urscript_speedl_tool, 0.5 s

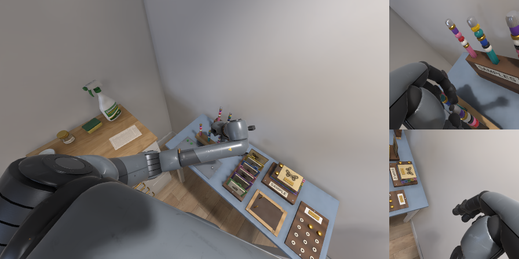R 708 197 -139, 1 96 -28, 13 28 95, 96, tips 17 -13 122, 29 106 123, 6 107 125, -18 107 121. L 132 601 411, -1 100 0, 40 0 -92, 5, tips 18 -31 107, 25 -61 109, 6 -44 75, -13 -40 66. Base. Head 22 53. Camera 1559, 0 80 60, 100 0 0

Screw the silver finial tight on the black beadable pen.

speedl(in_tool([0.000, 0.000, 0.000, 0.00, 0.00, 0.00]), a=5) # right
rq_move(0) # right
set_thumb([0.000, 0.000, 0.000]) # right
set_index([0.000, 0.000, 0.000]) # right
set_middle([0.000, 0.000, 0.000]) # right
set_ring([0.000, 0.000, 0.000]) # right
speedl(in_tool([-0.004, 0.003, 0.000, 0.00, 0.00, 0.22]), a=5) # left
rq_move(254) # left
set_thumb([0.001, -0.002, -0.002]) # left
set_index([-0.001, 0.009, -0.004]) # left
set_middle([0.000, 0.000, -0.004]) # left
set_ring([0.000, 0.000, -0.003]) # left
set_base([0.000, 0.000, 0.000])
set_head([0.00, 0.00])
